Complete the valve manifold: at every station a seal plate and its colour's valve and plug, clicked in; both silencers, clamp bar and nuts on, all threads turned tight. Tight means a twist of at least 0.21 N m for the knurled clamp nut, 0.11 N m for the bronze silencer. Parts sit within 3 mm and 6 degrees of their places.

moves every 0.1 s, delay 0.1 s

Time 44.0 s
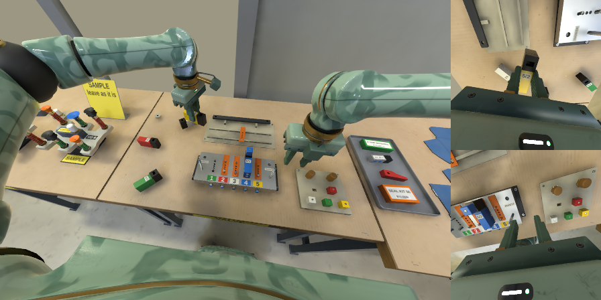C554 R553594302500600500598500482034e617524274 L479594350498600500476500403022e416530315

R531505482 L542491469500459499500
R532506482499501500500 L543492469500459500500
R531507482499502500500 L542493469500460500500e534475502
R531508483 L542494469500460499500e535476500
R531508483500501499500 L541495469500459499500e539477498
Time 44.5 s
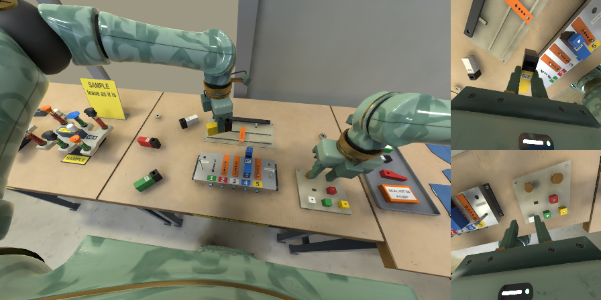C554 R569598293500600499598500480034e630529256 L499591335499600500542501409022e433518316

R531509482500501499500 L541496469500459499500
R530509483 L542497470500459499500
R530511483500501500500 L541500469500459500500
R529513483 L541505470500459500500
R527515484500501499500 L538511472501462499500
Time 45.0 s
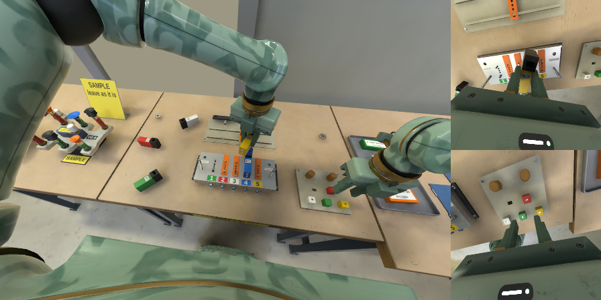C554 R585604284500600499598500479034e636535235 L522591319498600500593501463022e456508311

R518516489 L525523482501475499500
R509515495 L510533492500489499500
R502510499 L502532498
R500505500 L499522500
L500511500
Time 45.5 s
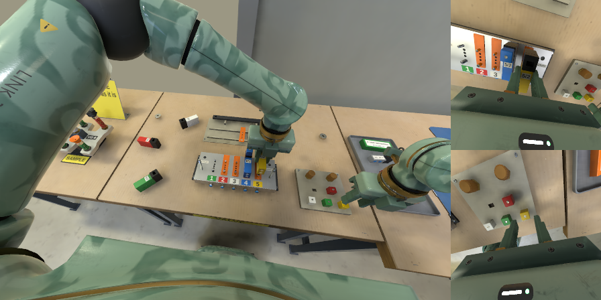C554 R590610281500600499598499478034e637537229 L528605314499600500599501486022e466514310

L500505500
L499501500
hold
hold
hold
